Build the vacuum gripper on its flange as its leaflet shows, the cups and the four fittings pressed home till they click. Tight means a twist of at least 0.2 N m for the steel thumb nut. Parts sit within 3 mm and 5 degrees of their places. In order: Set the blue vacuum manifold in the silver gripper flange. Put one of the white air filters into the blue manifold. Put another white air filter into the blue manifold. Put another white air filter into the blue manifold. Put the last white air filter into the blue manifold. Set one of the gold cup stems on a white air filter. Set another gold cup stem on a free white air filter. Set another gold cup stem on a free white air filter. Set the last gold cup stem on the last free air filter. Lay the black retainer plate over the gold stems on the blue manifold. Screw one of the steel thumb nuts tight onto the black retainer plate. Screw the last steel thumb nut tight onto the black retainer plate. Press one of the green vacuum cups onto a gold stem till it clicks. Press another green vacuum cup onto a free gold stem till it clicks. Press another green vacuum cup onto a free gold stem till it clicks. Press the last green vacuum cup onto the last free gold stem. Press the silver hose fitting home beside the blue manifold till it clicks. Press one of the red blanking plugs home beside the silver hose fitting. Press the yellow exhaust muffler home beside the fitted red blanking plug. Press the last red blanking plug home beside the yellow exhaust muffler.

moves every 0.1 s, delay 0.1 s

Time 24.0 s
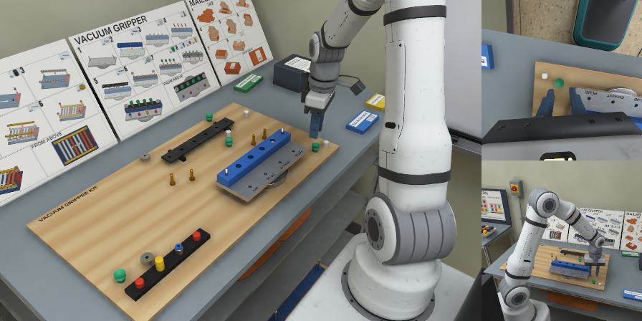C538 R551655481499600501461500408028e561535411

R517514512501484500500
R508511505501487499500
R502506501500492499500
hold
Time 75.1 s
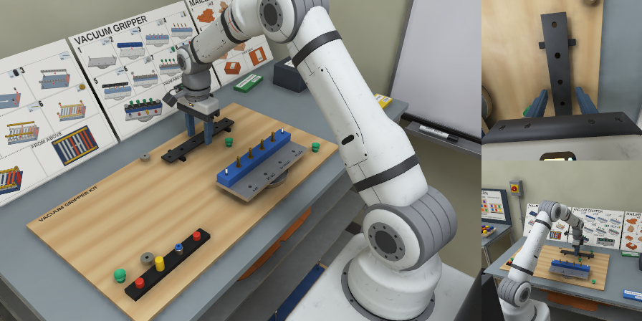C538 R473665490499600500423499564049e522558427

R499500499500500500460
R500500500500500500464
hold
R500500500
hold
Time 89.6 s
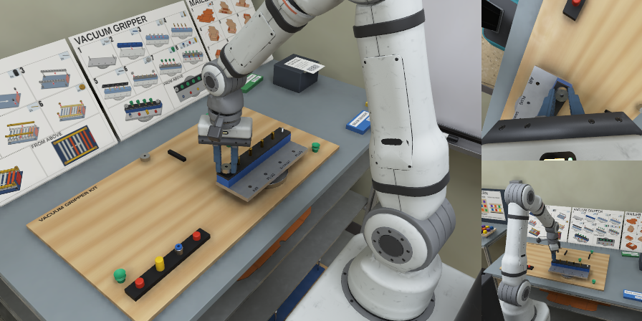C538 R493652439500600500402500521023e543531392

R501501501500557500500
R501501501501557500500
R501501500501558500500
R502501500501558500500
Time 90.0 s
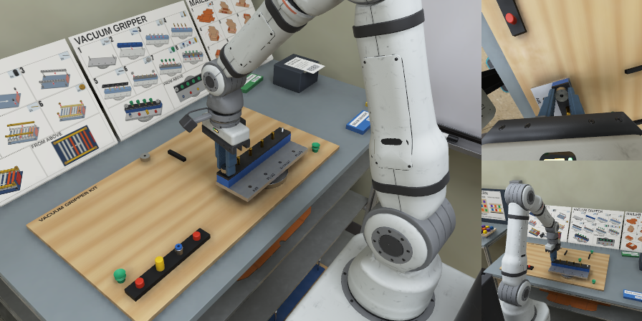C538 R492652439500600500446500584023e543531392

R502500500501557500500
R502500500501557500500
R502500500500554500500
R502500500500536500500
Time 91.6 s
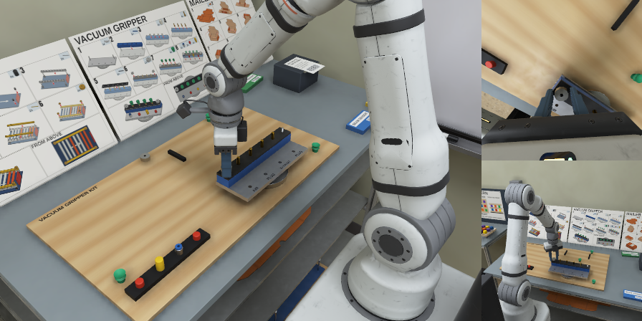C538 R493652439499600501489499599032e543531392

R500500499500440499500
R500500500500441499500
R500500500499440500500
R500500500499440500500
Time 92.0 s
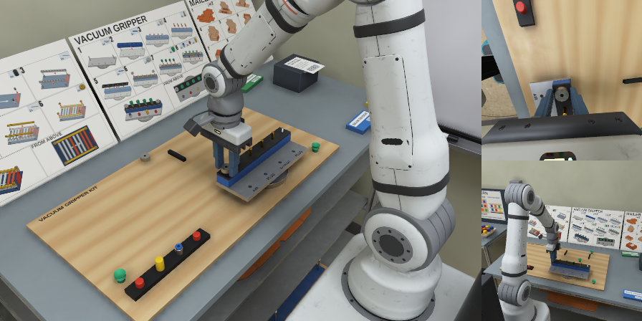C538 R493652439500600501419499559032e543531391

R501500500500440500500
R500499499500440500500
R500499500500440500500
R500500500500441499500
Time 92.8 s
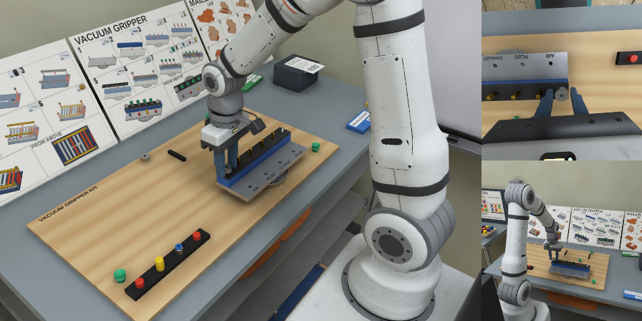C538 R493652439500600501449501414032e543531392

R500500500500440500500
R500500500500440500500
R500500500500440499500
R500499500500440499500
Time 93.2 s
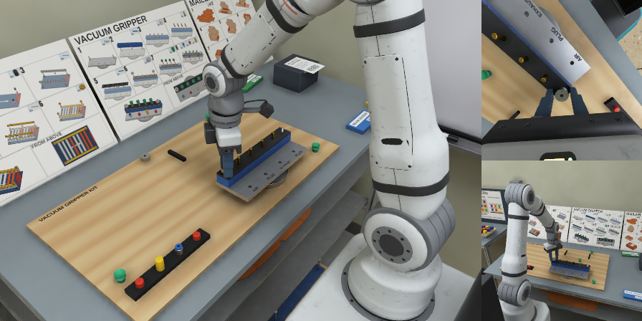C538 R493652439499600501529501404032e543531392

R500499500500440500500
R501500500500441500500
R501500500500441500500
R500500500500440499500
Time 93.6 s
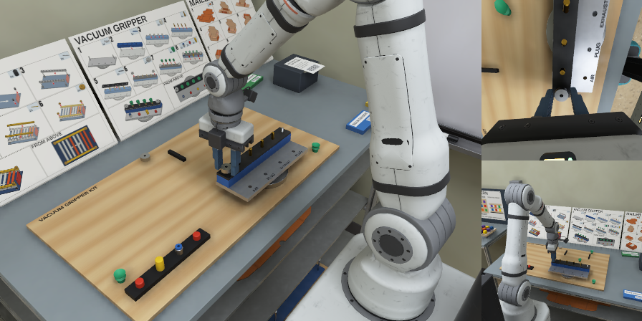C538 R493652439500600501590501456032e543531391

R500500500500440500500
R500500500500440500500
R500500500500444500468
R500500500500464500500
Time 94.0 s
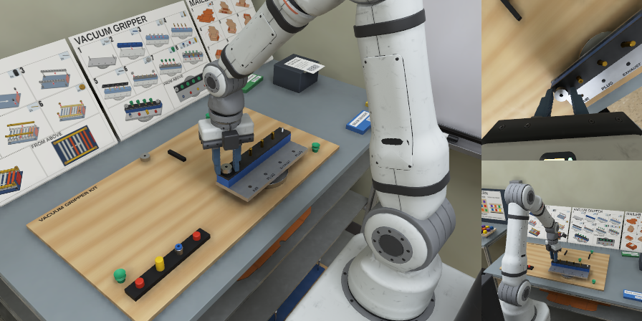C538 R493652439499600501593500537032e543531391

R500500500500490500500
R500499500500522500500
R500499500500546500500
R501499500500558500500
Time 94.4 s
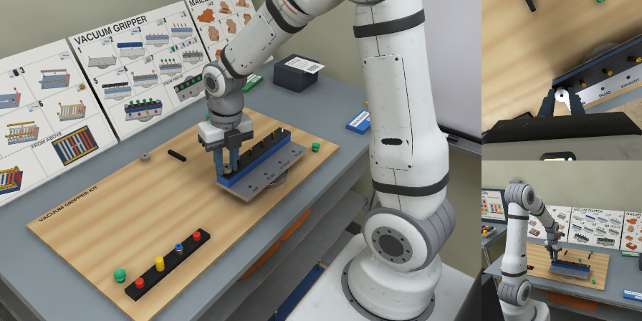C538 R493652439500600501592500538025e543531392

R501499500500560500500
R501499500500560500500
R500499500500560500500
R500499500500560500500
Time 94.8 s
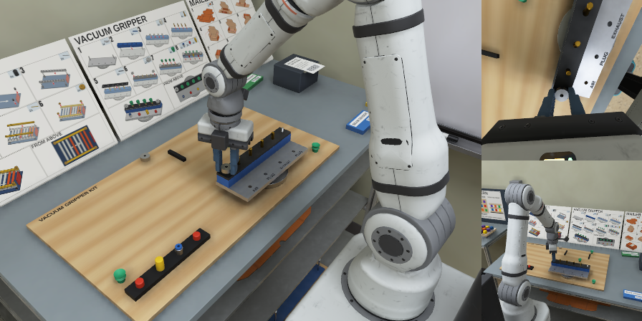C538 R493652439500600501591500458025e543531392

R501499500500561501500
R501499500500561501500
R501499500501560500500
R501499500500560500500
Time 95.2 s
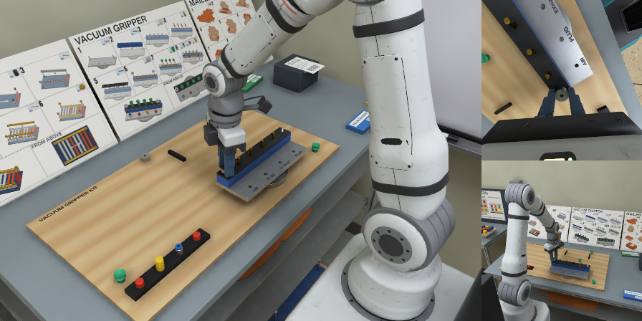C538 R493652439499600500529501404025e543531392

R501499500500560500500
R501499500500560500500
R501499500500560500500
R501499500500560500500
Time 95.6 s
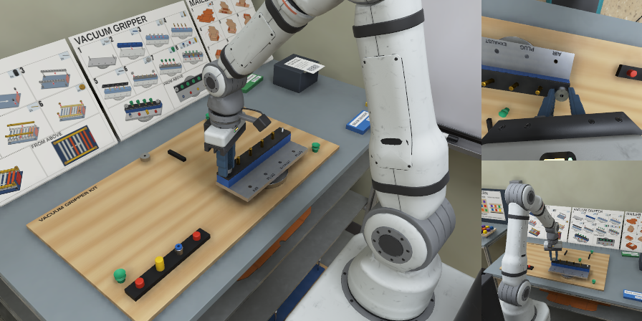C538 R493652439500600500449500414025e543531392

R501499500500560500500
R501499500500560500500
R500499500501560500500
R500499500501561500500
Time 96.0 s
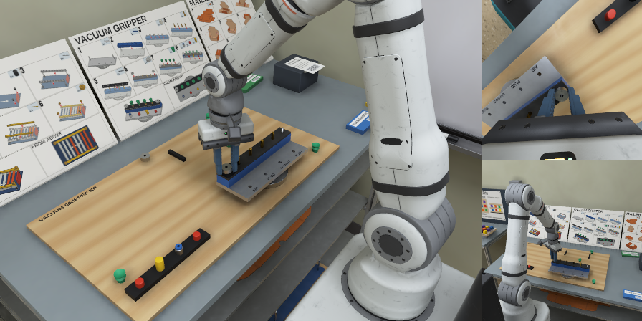C538 R493652439500600500402500480025e543531392

R500499500500561500500
R500499500500560500500
R500499500500560500500
R500499500500560500500
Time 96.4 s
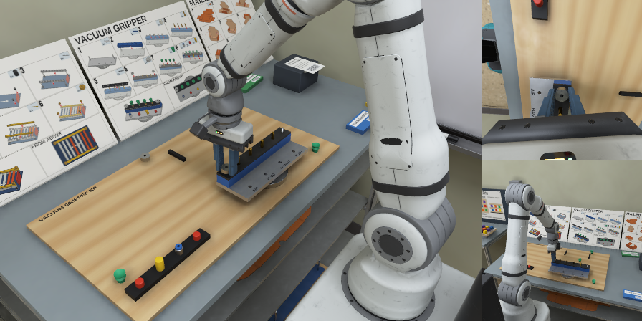C538 R493652439500600501419500559025e542531392

R500499500501560501500
R500499500501560500500
R500499500500560500500
R500499500500560500500
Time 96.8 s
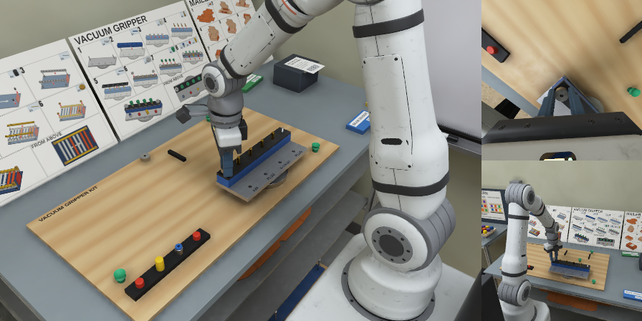C538 R493652439500600501490499599025e542531392

R500499500501557501500
R500499500501537500500
R500499500500516500500
hold
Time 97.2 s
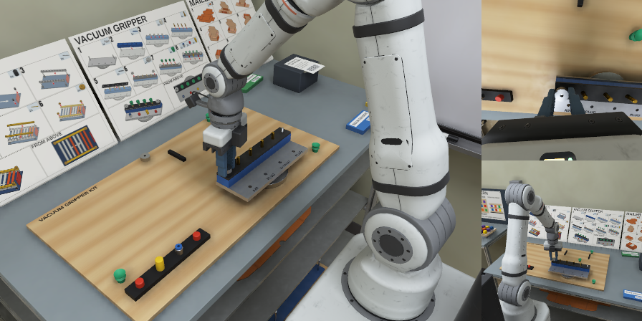C538 R493652439500600501551500586025e543531392

hold
R500499500500497500510
R500499500500492500507
R500499500500473500500
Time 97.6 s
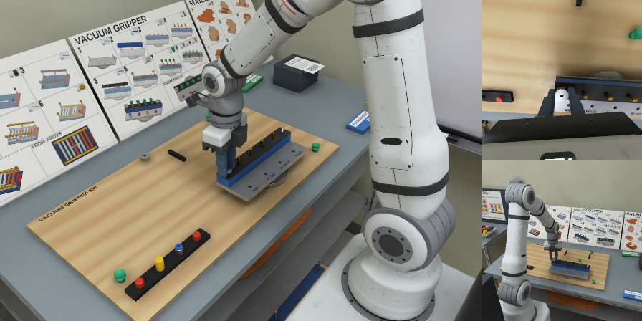C538 R493652439500600501550500587025e542531392

R500499500500454500500
R501499500500442500500
R501500500500440500500
R501500500500440500500
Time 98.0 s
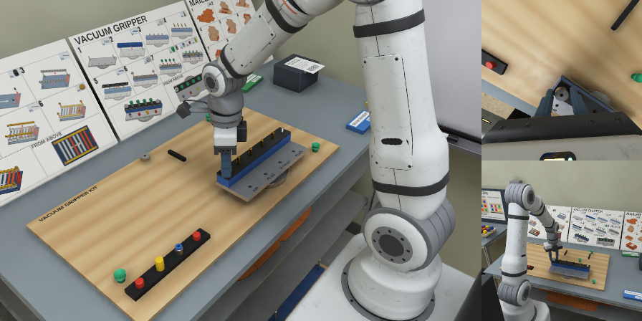C538 R493652439500600501489499599032e543531392

R500500500500440500500
R500500500500440499500
R500500500500440499500
R500500500500440499500
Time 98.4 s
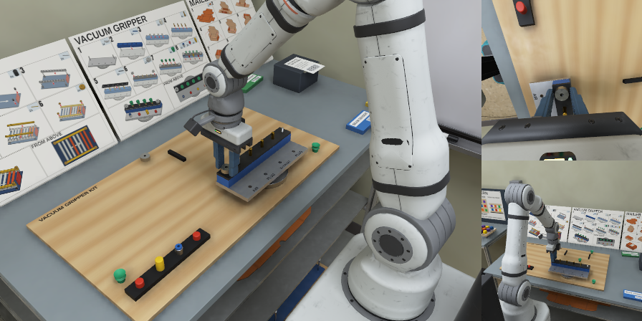C538 R493652439500600501419499559032e543531392

R500499500499440500500
R500499500499440500500
R500500500500440500500
R500500500500440500500
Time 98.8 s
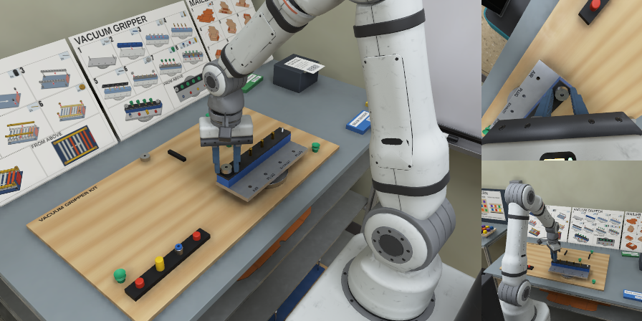C538 R493652439499600501402500480032e543531392

R500500499500440499500
R500500500500441499500
R500500500500440500500
R500499500500440500500
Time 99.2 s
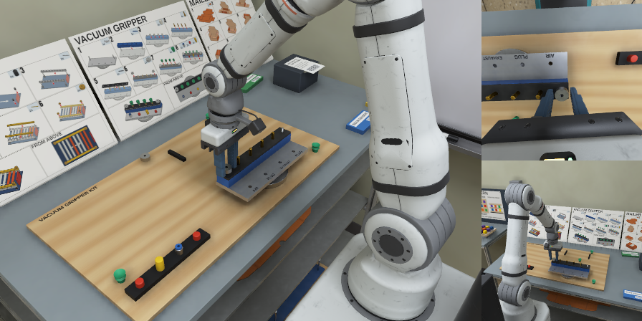C538 R493652439500600501449501414032e543531392

R500499500500440500500
R500500500500440500500
R500500500500440500500
R501500500500440499500
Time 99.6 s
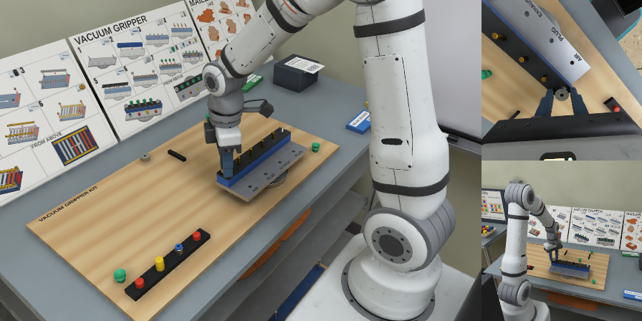C538 R493652439499600501529501404032e543531392

R500500500500440499500
R500500500500440500500
R500500500500440500500
R500499500500440500500
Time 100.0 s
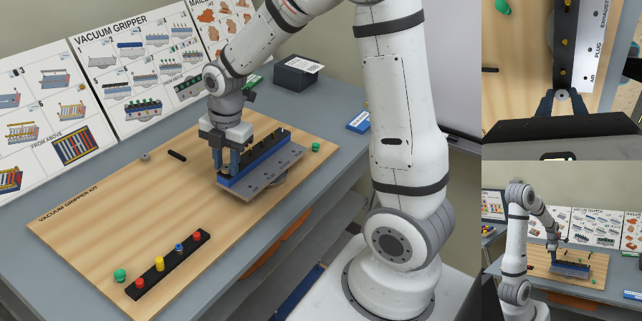C538 R493652439499600501590501457032e543531392

R500500500500440500500
R500500500500440500500
R501500500500444500468
R500499500500465500500
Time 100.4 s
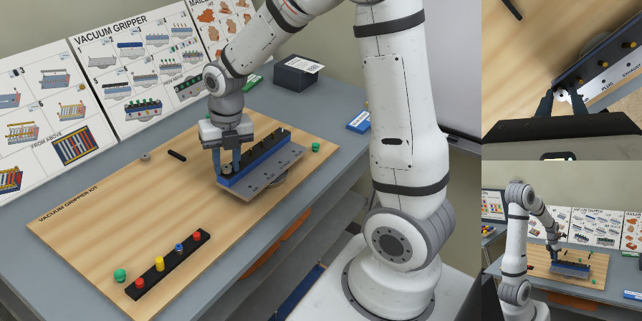C538 R493652439499600501593500538032e543531392

R500500500500491500500
R500500500500522500500
R501500500500545500500
R501500500500558500500
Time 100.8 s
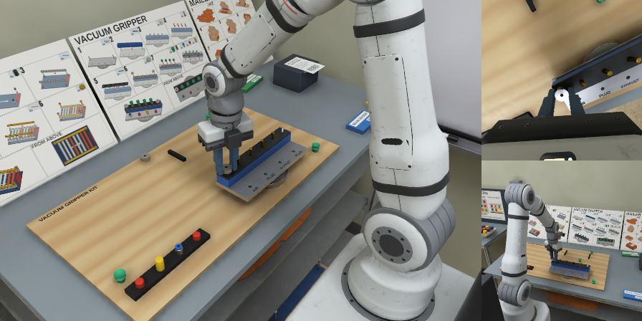C538 R493652439499600501592500539024e543531392

R501500500500561500500
R501500500500560500500
R500500500500560500500
R500500500500560500500
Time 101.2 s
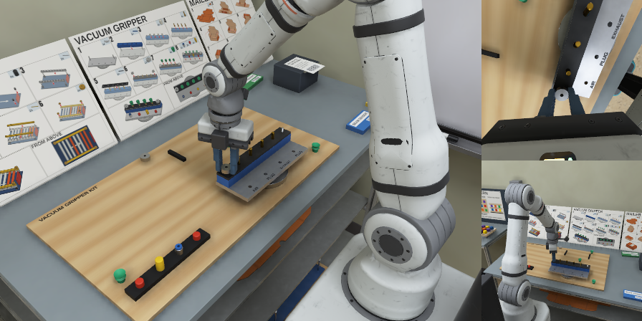C538 R493652439500600501591501458024e543531392

R500500500500560500500
R500500500501560500500
R500500500501561500500
R500500500501561500500
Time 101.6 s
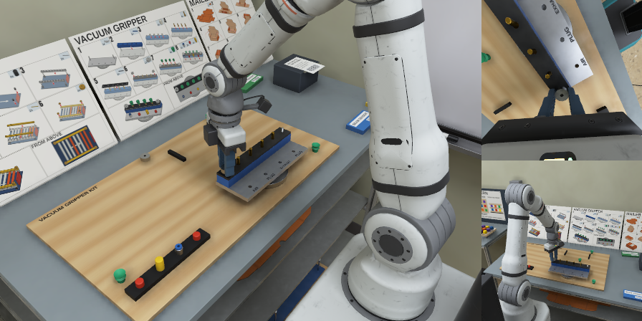C538 R493652439500600501530501405024e543531392

R500500500500560501500
R500500500500560501500
R500500500500560500500
R500500500500560500500
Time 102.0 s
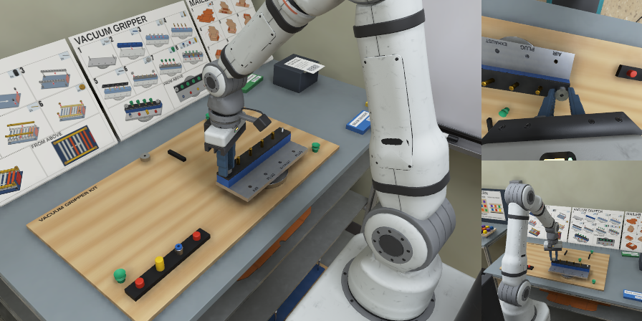C538 R493652439500600501449500414024e543531392

R500499500500560500500
R500499500501560500500
R500499500501560500500
R500499500500560500500
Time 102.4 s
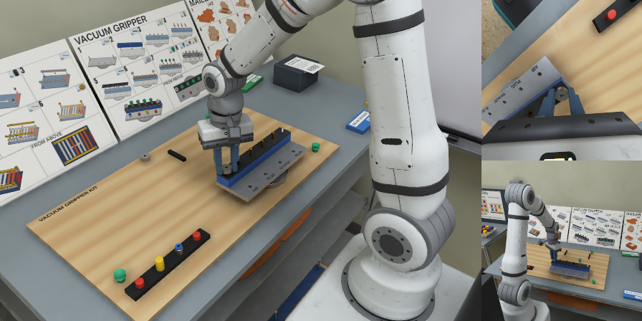C538 R493652439500600501402500479024e543531392

R500499500500560501500
R501499500500560501500
R501499500501561500500
R501499500500561500500
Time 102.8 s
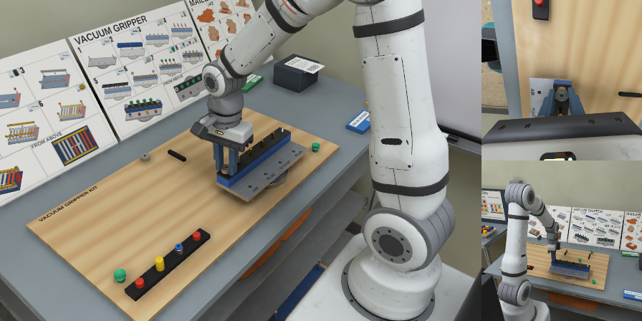C538 R493652439500600500419499558024e543531392

R501499500500560500500
R501499500500560501500
R500499500501560500500
R500499500501560500500
